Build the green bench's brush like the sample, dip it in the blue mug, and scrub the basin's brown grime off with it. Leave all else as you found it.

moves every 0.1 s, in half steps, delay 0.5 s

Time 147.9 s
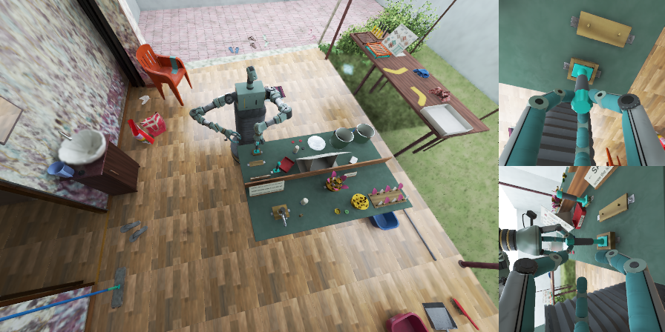C564 R480836490588542476471585543048t500468646i528516646m473516646e372812546 L527846484501600500437500423024t500519645i515488646m479491646e587773518

Li471529471m546513467
hold
L503496502
Lt499470481i471530470m546513466
hold
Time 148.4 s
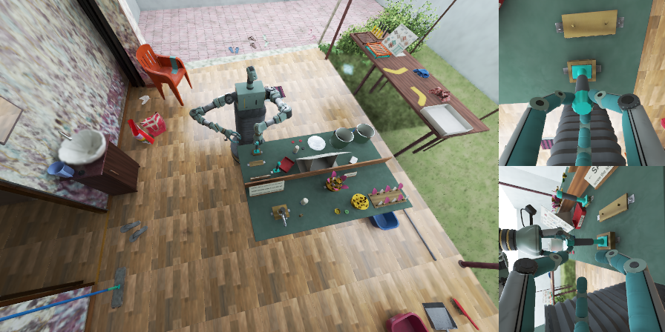C564 R480837490588542476471585543048t500468646i528516646m473516646e372812546 L527846484500600500421500439025t500519645i512487645m477493646e587772518

hold
L502496504500520500500
L502496504500536500500
L502496504500536500500t499470481i469529469m546513465
hold
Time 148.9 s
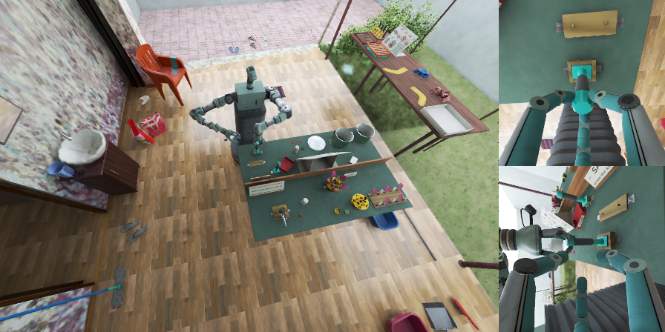C564 R480836490588542476471585543048t500468646i528516646m473516646e372812546 L527846484500600500421500439024t500519645i514489646m479491646e587772518

hold
Lt499470481i470530469m546512466
Lt499470481
L500496503499506502500t499470481i470531469
L500496503499522502500t499470481
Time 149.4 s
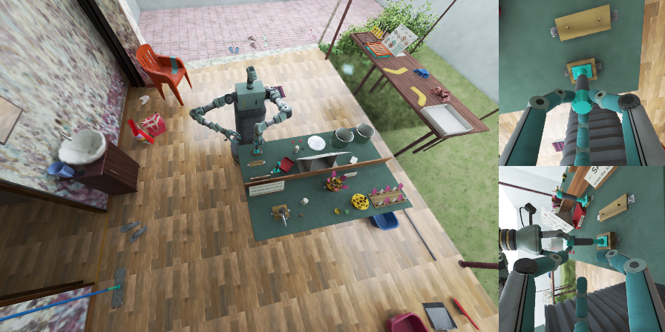C564 R480836490588542476471585543048t500468646i528516646m473516646e372812546 L527846484501600500412501452024t500519645i514488646m479491646e587772518

L500496503500538500500t498470481m546512465
L502496504500536500500t498470481
Lt498470481
Lt498471481m547511465
Lt498470481
Lt498470481
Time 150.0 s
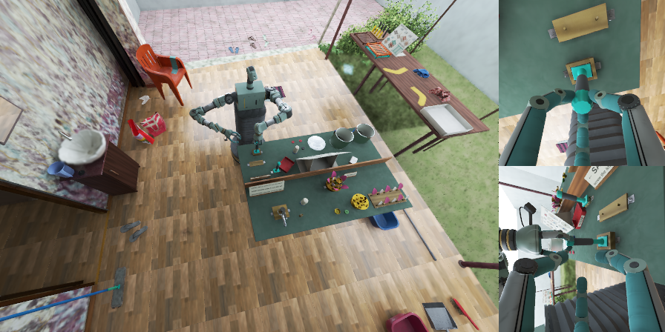C564 R480836490588542476471585543048t500468646i528516646m473516646e372812546 L527846484500600500409500458024t500519645i515489646m480490646e587772518

L500496503500506500500t498471482
L500496503500522500500t498471482
L500498503500538500500t498471482i468528469
L500498503500536500500t498471482
Lt498471482m547511465
Lt498471482i469530469
Lt498471482m548509464
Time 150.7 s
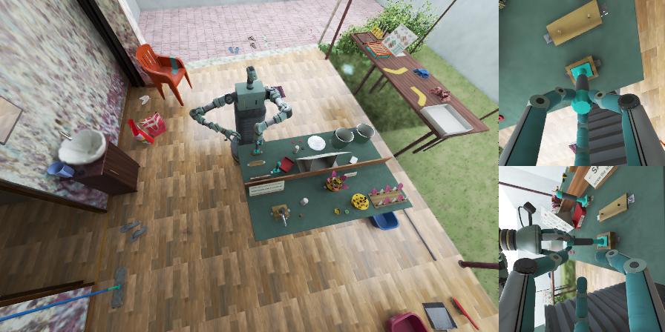C564 R480836490588542476471585543048t500468646i528516646m473516646e372812546 L527846484500600500405500469024t500519645i516491646m479490646e587771518

Lt498471482
L502496504499508502500t498471482m549509464
L502496504499524502500t498471482m549508464
L502496504500538500500t498471482i470531469
L500498503500536500500t498471482
Lt498471482
Lt498471482
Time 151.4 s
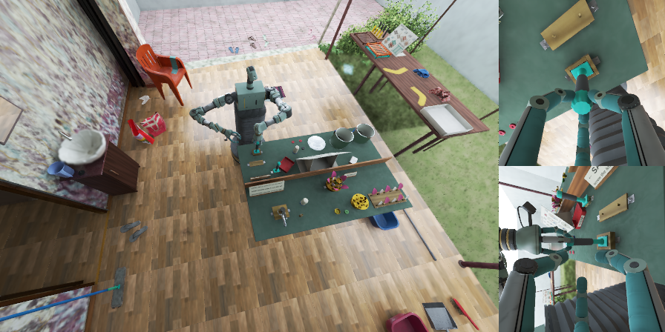C564 R480837490588542476471585543048t500468646i528516646m473516646e372812546 L527846484501600500401501484024t500519645i515489646m478491646e586771518

Lt498471482
Lt498471482
L502496504500508500500t497471482
L502496504500524500500t497471482m549510463
L502496504500540500500t497471482i471532469
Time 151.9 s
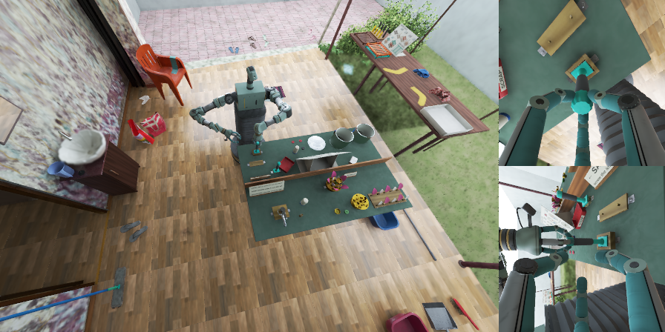C564 R480836490588542476471585543048t500468646i528516646m473516646e372812546 L527846484500600500400500500025t500519645i515489646m479489646e586770519

L500498503500538500500t497471482m549510462
Lt497471482i471534468
Lt497472482i472535468
Lt497472482i473536468m550507462
Lt497472482
L502496504499508502500t497472483m550507463
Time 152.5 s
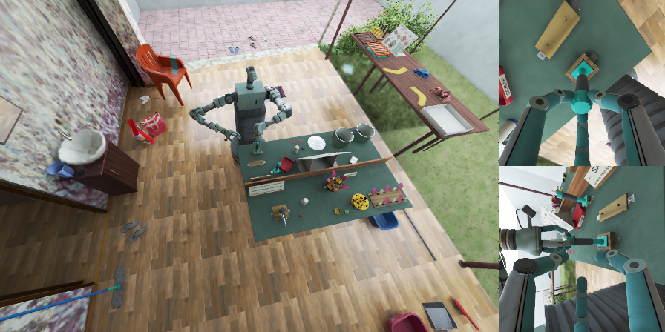C564 R480837490588542476471585543048t500468646i528516646m473516646e372812546 L527846484500600500401500513025t500519645i514487646m479490646e586770519

L502496504499522502500t497472483i473537468
L502496504499536502500t497472483
L502496504500534500500t497472483
Lt497472482i475538468
Lt497472483i477539469
L500496503t496472483i478540469
Lt496472483i479541469
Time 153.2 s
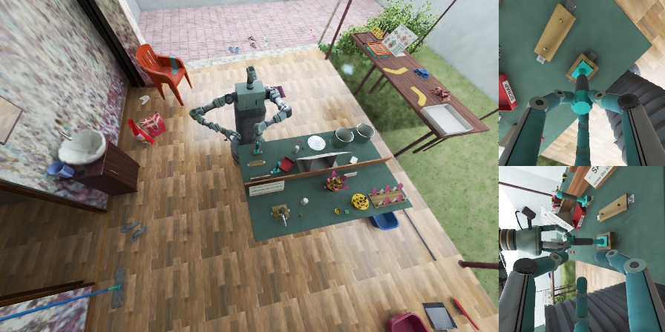C564 R480837490588542476471585543048t500468646i528516646m473516646e372812546 L527846484500600500403500522024t500519645i513487646m478492646e586770519

Lt497478488i476533473m546509468
L502496504500504500500t499492497i493513495m519504493
L502496504499502502500t500501500i501500500m499500500
Lt500501499i503499500m500497500
L503498502500498500500t500502499i505499500m500496499
L503504502500488500500t500503500i505499501m500496500
L503510502500474500500t500511501i514496501m495493500
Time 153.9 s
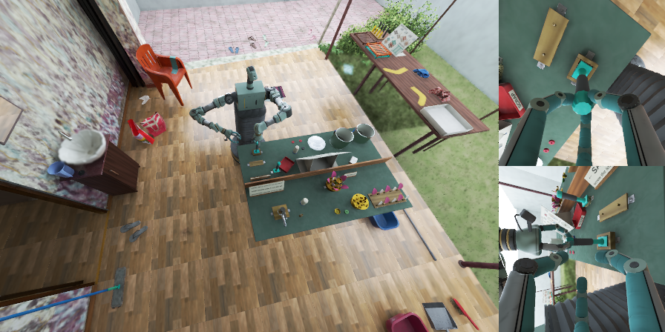C564 R480836490588542476471585543048t500468646i528516646m473516646e372812546 L527846484500600500405500532025t500519645i511486645m476495646e586770519

L502520504500458500500i513499501m498492500
L502524504500446500500t500507501i511501500m500493500
L502526504500440500500i505502500
L500528503498440499500m501498500
L500528503500440500500
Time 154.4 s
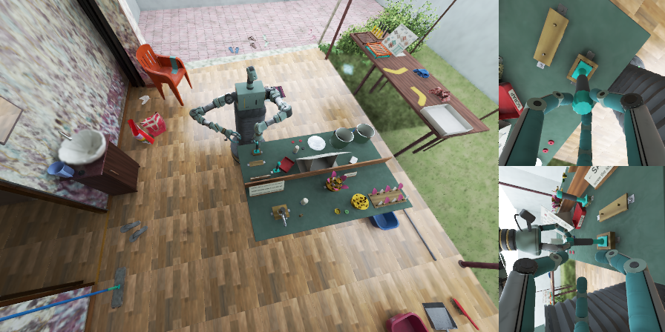C564 R480836490588542476471585543048t500468646i528516646m473516646e372812546 L527846484500600500404500528033t500523645i514483646m472493646e586770519

L500528503500440500500i501500500m501499500
L502528501499438502500
L503528502499438502500
L503528502499438502500e502538494
L500526503500440500500e499536494
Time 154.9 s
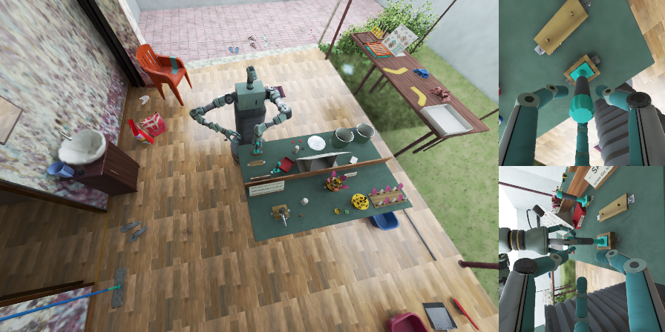C564 R480836490588542476471585543048t500468646i528516646m473516646e372812546 L527851484500600500400500491048t500532646i527483646m471485646e587774518

L500526503500440500500
L500524503500444500500
L500522503500456500500
L502518501498470499500
L500518503
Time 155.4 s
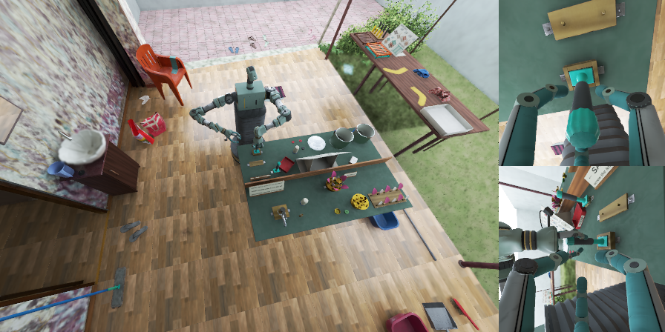C564 R480836490588542476471585543048t500468646i528516646m473516646e372812546 L527858484500600500415500447048t500532646i527483646m472484646e587781517

L502520504500494500500
hold
L503506502
hold
hold
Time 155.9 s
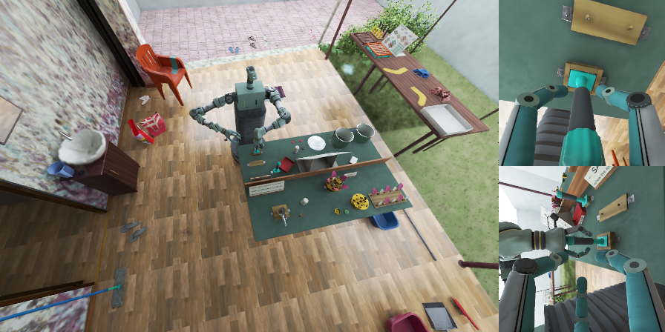C564 R480837490588542476471585543048t500468646i528516646m473516646e372812546 L527864484500600500442500419048t500532646i528483646m472484646e587787516

Lt500496500i497503500m503502500
hold
Lt500496500i497502500m503502500
Lt500496500i496502500m503502500
Lt500496500m503502500
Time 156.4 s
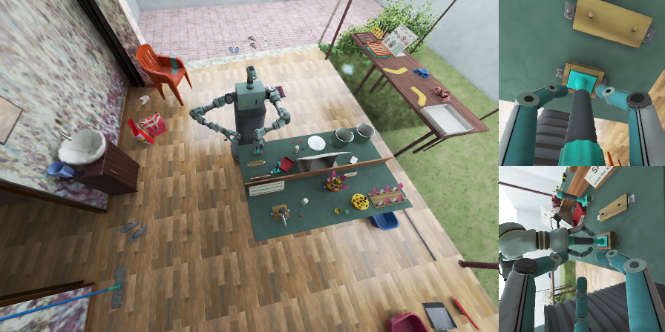C564 R480836490588542476471585543048t500468646i528516646m473516646e372812546 L527866484500600500444500417048t500532646i528483646m472484646e587788516

Lt500496500i497502500m503502500
Lt500496500i497502500m503502500
Lt500496500i497502500m503502500
Lt500496500i496502500m504502500
Lt500496500
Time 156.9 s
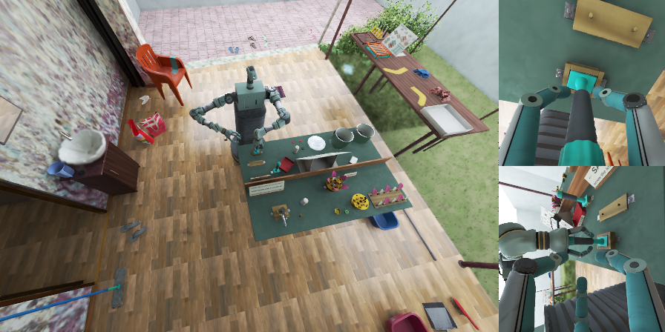C564 R480836490588542476471585543048t500468646i528516646m473516646e372812546 L527866484500600499444500417038t500527646i523487646m476486646e587788516

Lt500496500i496502500m504502500
Lt500501500i496502500m504502500
Lt500499500i499500500m500501500
Lt500489495i488507494m512507494
Lt500479490i477513485m523513485
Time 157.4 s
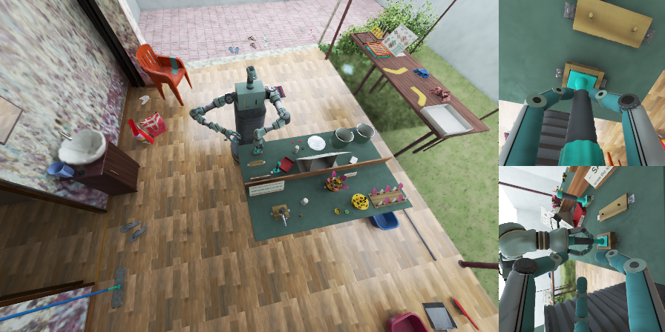C564 R480836490588542476471585543048t500468646i528516646m473516646e372812546 L527866484500600499444499417027t500521646i519489646m481489646e587788516

Lt500474484i470518477m531517477
Lt500475485m530517478
hold
Lt500476486m529516479
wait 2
R516476499488492499500 L502480504500500500500
R530454496480486498500 L502454504
R545430495469478495500 L503432502
R553420498463476496500 L503420502
R558410502457472494500 L505402506498500499500
R560404505453470497500 L511382508498502499500
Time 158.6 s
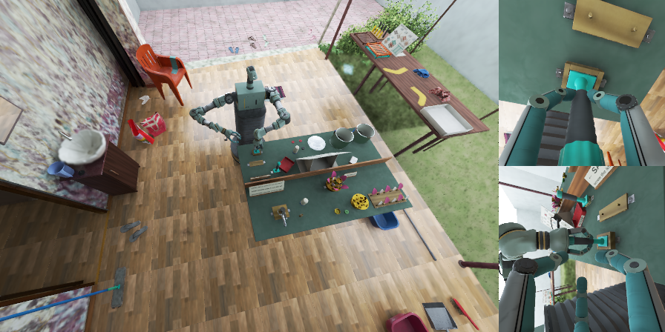C564 R480836490588542476471585543048t500468646i528516646m473516646e372812545 L527866484500600499444499417020t500518646i516491646m484491645e588788516

R560398513451468497500 L533370516495504497500
R562394519448466498500 L559374524495506494500
R561394528447466499500 L593392534492508490500
R560396533446466501500 L615410542491510489500
R556402539446466504500 L630428548489512488500
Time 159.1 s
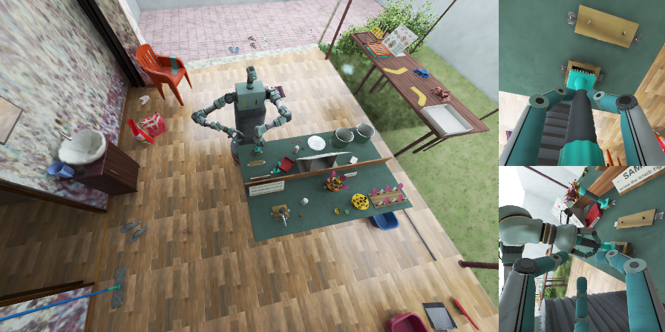C564 R489823489592535482468593519048t500468646i528516646m473516646e377816537 L527853484500600499444499417020t500517646i516491646m484491645e589780517

R553406542448468505500 L634436550489514488500
R545416547449470506500 L635442548488514486500
R538422547452472505500 L635442548488514486500
R532434545457474506500 L636442550488512486500
R527444541462478505500 L635440548489512485500
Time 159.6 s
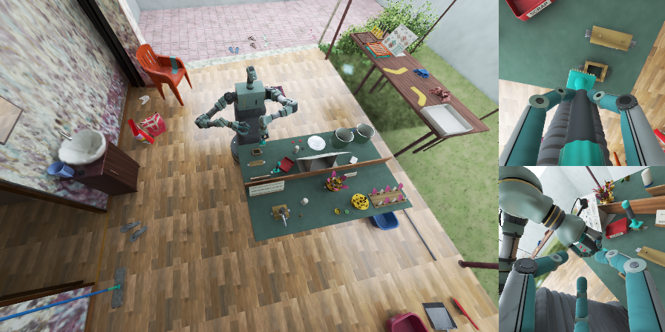C564 R504798493596529495471590468048t500468646i528516646m473516646e392813518 L544826490505600493439498421020t500517646i516491646m484491645e604758531

R519464528475486504500 L634440550489512485500
L635440548489514485500
L634440550488514486500
L632442549488514486500
L624444546488512486500
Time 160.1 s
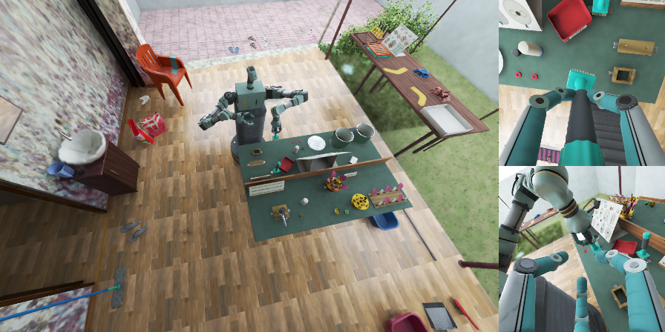C564 R512782502594533504477572435048t500468646i528516646m473516646e401804508 L572815499513598483432497427020t500517646i516491646m484491645e622752549

L615448542490510486500
L592458533492508490500
L566468524496506492500
L537482514496504495500
hold
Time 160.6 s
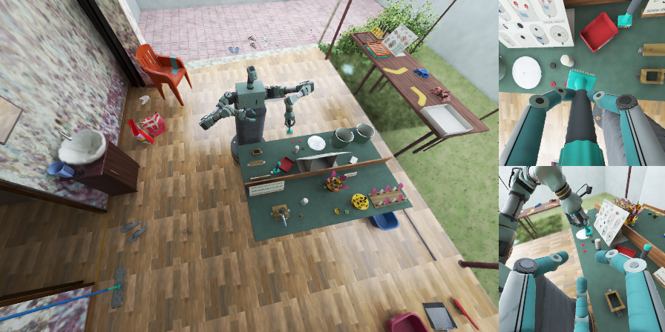C564 R515778505593536506480564426048t500468646i528516646m473516646e404800505 L602802509520594472424497435020t500517646i516491646m484491645e638752577

Li471518477m529515479
hold
hold
hold
hold
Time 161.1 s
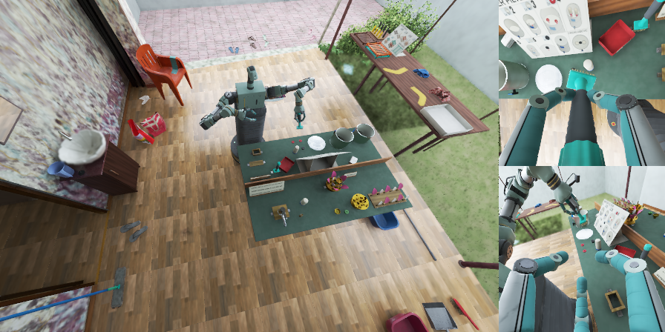C564 R515778505593536506480564426048t500468646i528516646m473516646e404800505 L622794515524591466420499440020t500517646i516491646m484491645e644757594

R496496502 L496496502
L494496501
hold
R496498502
hold
R498498503 L498496503
hold
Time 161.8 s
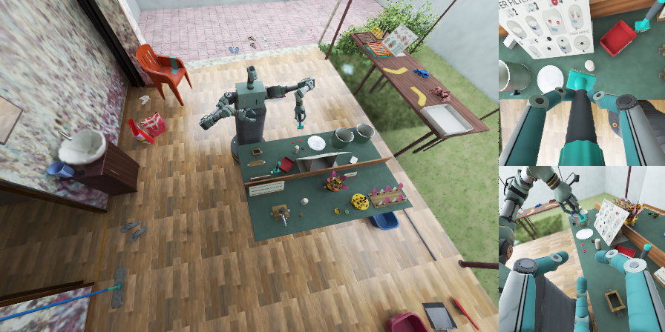C564 R515778505593536506480564426048t500468646i528516646m473516646e404800505 L623794515525590465420499440020t500517646i516491646m484491645e644757594

hold
B500499500
B499497499
B499496498
B498495497
B498494497
B498492496
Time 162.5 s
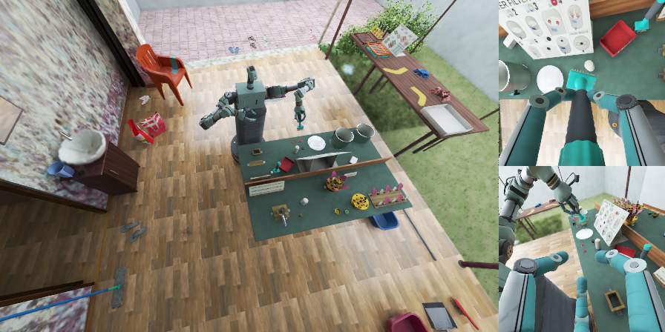C564 R514778505593536506480564426048t500468646i528516646m473516646e404800505 L622794515525590465420499440020t500517646i516491646m484491645e644757594

B498492496
B497491496
B497490496
Li470519477m530514479 B497489495
B497490495
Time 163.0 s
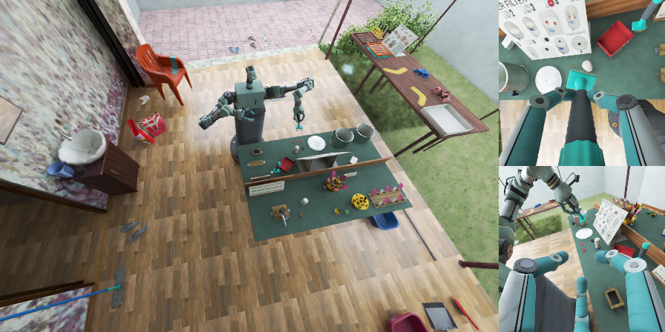C564 R511778506593536505480564426048t500468646i528516646m473516646e401800506 L619794515525590465419499441020t500517646i516491646m484491645e642757593

B496490495
B496489495
B497489494
B497490495
B497491495
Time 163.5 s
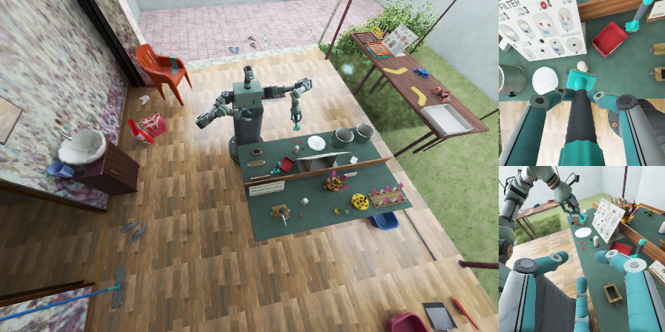C564 R505778506593536504478564427048t500468646i528516646m473516646e395800508 L612794513524590465418499442020t500517646i516491646m484491645e637757591

R499498502 B497491496
B498492496
B498493497
B498494497
B498495497
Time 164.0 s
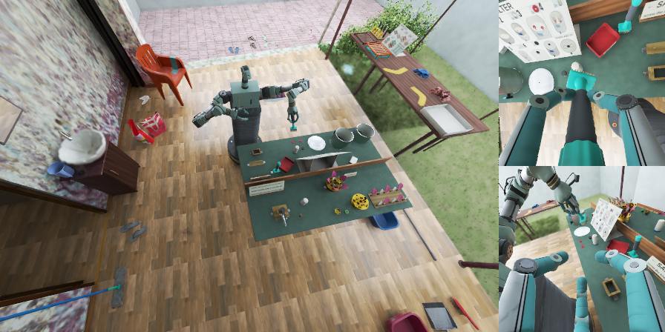C564 R496778507593535502477564427048t500468646i528516646m473516646e386800512 L605794512524590464417499444020t500517646i516491646m484491645e630757589

B499496498
hold
B500498500
hold
B499498499
